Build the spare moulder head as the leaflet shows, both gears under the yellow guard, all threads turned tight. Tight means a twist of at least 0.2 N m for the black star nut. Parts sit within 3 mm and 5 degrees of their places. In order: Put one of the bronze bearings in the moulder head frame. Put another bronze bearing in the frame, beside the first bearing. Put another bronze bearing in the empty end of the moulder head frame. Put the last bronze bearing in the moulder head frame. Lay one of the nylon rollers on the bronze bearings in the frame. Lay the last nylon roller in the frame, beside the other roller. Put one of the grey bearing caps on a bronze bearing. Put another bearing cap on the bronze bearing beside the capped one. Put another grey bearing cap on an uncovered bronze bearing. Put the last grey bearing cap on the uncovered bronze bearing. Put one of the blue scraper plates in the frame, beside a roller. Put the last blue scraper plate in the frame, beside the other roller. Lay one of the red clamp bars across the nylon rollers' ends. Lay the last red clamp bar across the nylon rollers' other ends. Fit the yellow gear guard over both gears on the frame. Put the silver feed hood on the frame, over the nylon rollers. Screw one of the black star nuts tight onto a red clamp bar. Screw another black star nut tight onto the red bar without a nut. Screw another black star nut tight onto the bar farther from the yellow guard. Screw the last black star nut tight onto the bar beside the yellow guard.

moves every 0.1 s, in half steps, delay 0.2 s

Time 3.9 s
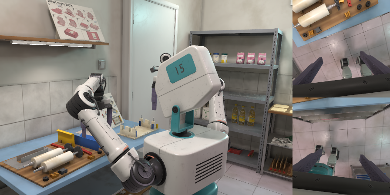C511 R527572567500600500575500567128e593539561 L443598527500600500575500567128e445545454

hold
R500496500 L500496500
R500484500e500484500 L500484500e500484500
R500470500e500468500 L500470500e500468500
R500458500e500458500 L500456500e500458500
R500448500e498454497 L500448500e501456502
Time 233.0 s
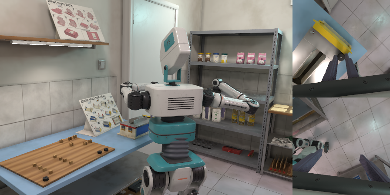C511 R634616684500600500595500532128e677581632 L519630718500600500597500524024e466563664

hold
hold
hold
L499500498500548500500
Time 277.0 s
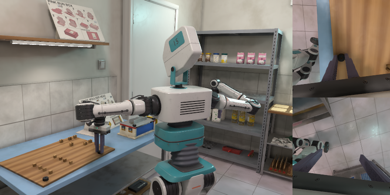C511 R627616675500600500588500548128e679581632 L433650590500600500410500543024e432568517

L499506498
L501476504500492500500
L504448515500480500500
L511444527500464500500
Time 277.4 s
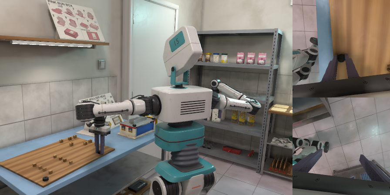C511 R627616675500600500588500548128e679581632 L433652590500600500410500543024e431568517

L514458542500448500500
L516474551500436500500
L518484557500430500500e474502558
Re502494496 L519488558500430500500e476496564
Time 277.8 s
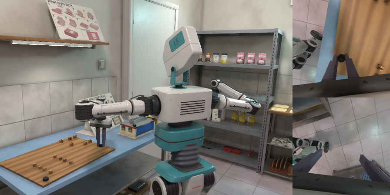C511 R627616675500600500588500548128e679581632 L435642596500600500402500518024e429568521

L519488561502430499500
L519486564502428499500
L521486564500428500500
L520486565500430500500
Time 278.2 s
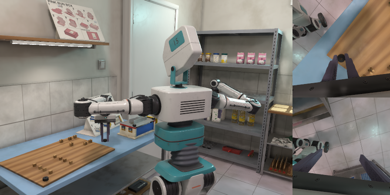C511 R627616675500600500588500548128e679580631 L439639609500600500406500466024e424568535

L519484568501430502500
L519484571501430502500e496492576
Re500504500 L519484574500430500500e500490578
L518484577502428499500e506492581
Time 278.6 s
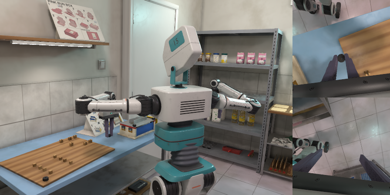C511 R627616675500600500588500548128e679580631 L444635623500600500436500423024e421568551

L518484579503428500500e510496578
L516482581501430502500e514492577
L516482583500430500500e520492583
L518482587502430499500e526490583
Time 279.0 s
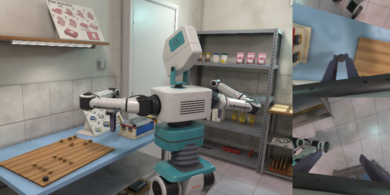C511 R627616675500600500588500548128e679581632 L448632640500600500484500401024e422567569

L519480591503430500500e533488586
L521480593501430502500e540486585
L520480595501430502500
L521482600501430502500
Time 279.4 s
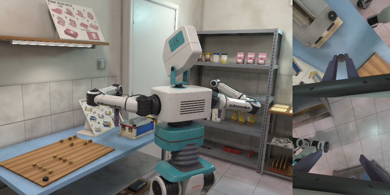C511 R627616675500600500588500548128e679581632 L451628658500600500536500407024e428564587

L524486600503432500500
L522494591503440500500
L520502575503454500500
L512506549501470502500
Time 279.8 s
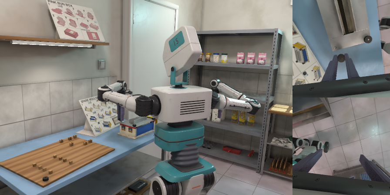C511 R627616675500600500588500548128e679581632 L457624682500600499581499442024e445562611

L503504520
hold
hold
L500500500
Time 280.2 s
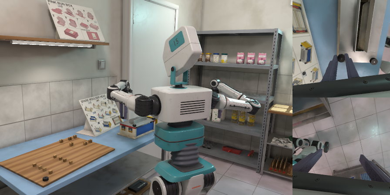C511 R627616675500600500588500548128e679581632 L459624691500600499591500457024e451562617

L498502494
L491504479
L487508473
L490512477
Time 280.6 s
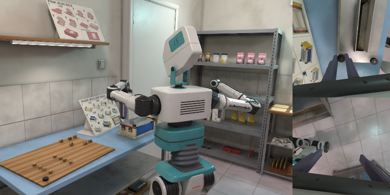C511 R627616675500600500588500548128e679581632 L459624690500600500590500457024e450562616

L496516488499498498500
L499520496
L500520500500500500500
L500520500
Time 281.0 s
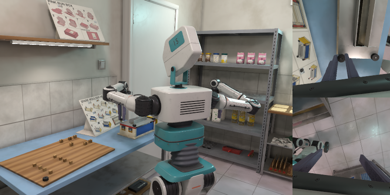C511 R627616675500600500588500548128e679581632 L457627686500600500591500458024e445563612

L500516500
hold
hold
L500502500500516500500
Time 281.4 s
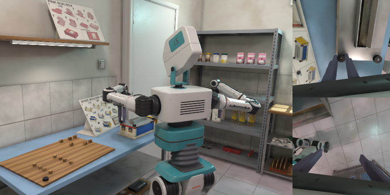C511 R627616675500600500588500548128e679581632 L457631686500600500591500458024e445565612

L501504502500538500500
L501504502500568500500
L501504502500594500500
L501504502500608500500
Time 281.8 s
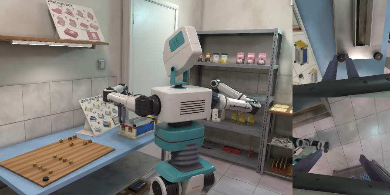C511 R627616675500600500588500548128e679581632 L457631686500600500584500446024e445565612

L501504502500610500500
L501504502500610500500
L501504502502612499500
L501504502502612499500
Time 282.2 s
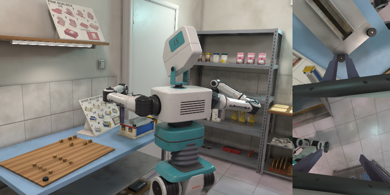C511 R627616675500600500588500548128e679581632 L457631686500600500525500403024e445565612

L501502502500610500500
L501502502500610500500
L501502502502610499500
L500502503500610500500
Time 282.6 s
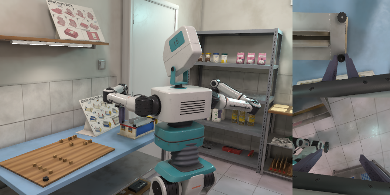C511 R627616675500600500588500548128e679581632 L457631686500600500447500415024e445566612

L501502502500612500500
L501502502500612500500
L501502502500610500500
L501502502500610500500
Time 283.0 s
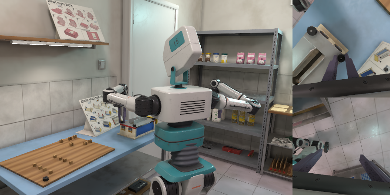C511 R627616675500600500588500548128e679581632 L457631686500600500402500482024e445566612

L502502503500610500500
L502502503500610500500
L502502503500610500500
L501502502500612500500
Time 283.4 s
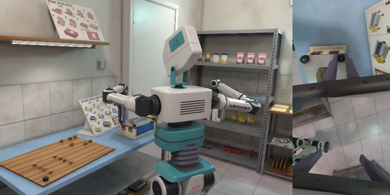C511 R627616675500600500588500548128e679581632 L457631686500600500426500567024e445566612

L501502502500612500500
L501502502500610500500
L501502502500610500500
L501502502500610500500
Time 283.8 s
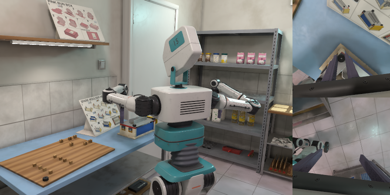C511 R627616675500600500588500548128e679581632 L457631686500600500498500600024e445566612

L501502502500610500500
L501502502500610500500
L501502502500610500500
L501502502500610500500
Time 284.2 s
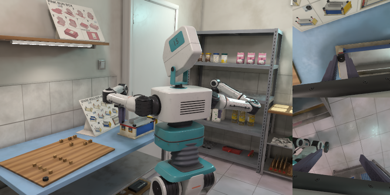C511 R627616675500600500588500548128e679581632 L457631686500600500572500569024e445566612

L501502502500602500500
L501502502500564500500
L501502502500524500500
hold
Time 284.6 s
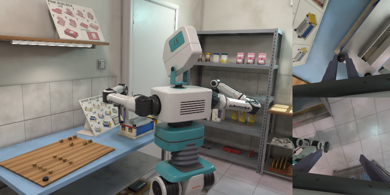C511 R627616675500600500588500548128e679581632 L457631686500600500600500501024e445566612

hold
L501502502500498500510
L501502502500498500508
hold
hold
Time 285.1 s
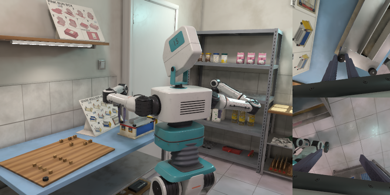C511 R627616675500600500588500548128e679581632 L457631686500600500600500496024e445566612

L500500500500492500500
L499500498500454500500
L500500500500412500500
L500500500500392500500
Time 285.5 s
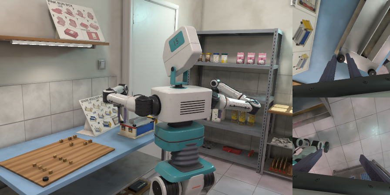C511 R627616675500600500588500548128e679581632 L457631686500600500600500503032e445567612

L500500500500388500500
L500500500500388500500
L500500500500388500500
L500500500500388500500
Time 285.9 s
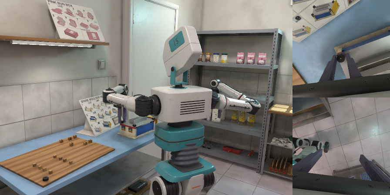C511 R627616675500600500588500548128e679581632 L457632686500600500568500573032e445567612

L500500500500388500500e501490502
L500500500500390500500
L500498500500390500500
L500500500500388500500
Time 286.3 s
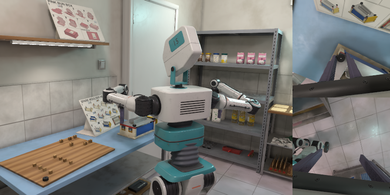C511 R627616675500600500588500548128e679581632 L457632686500600500491500600032e445566612

L500500500500388500500
L500500500500388500500
L500500500502388499500
L500500500500388500500
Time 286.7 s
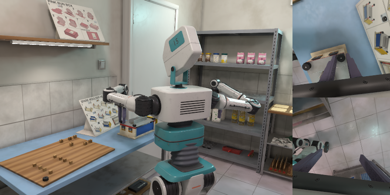C511 R627616675500600500588500548128e679581632 L457631686500600500414500551032e445565612

L500500500500390500500
L500500500500390500500
L500500500500388500500
L498500501500388500500
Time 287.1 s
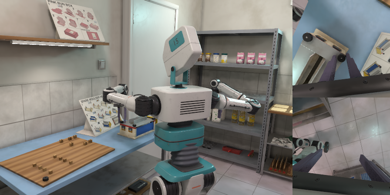C511 R627616675500600500588500548128e679581632 L457631686500600500402500482032e445566612

L500500500500388500500
L500500500500388500500
L500500500500388500500
L500500500500388500500
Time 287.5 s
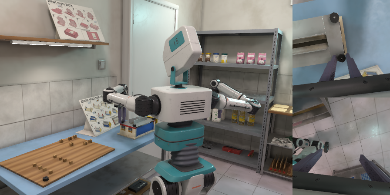C511 R627616675500600500588500548128e679581632 L457631686500600500457500410032e445566612

L500500500500390500500
L500500500500390500500
L500500500500388500500
L500500500500388500500
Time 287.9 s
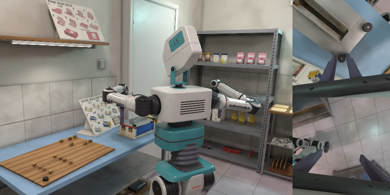C511 R627616675500600500588500548128e679581632 L457631686500600500538500408032e445566612

L500500500499396498500
L500500500499434498500
L500500500
hold
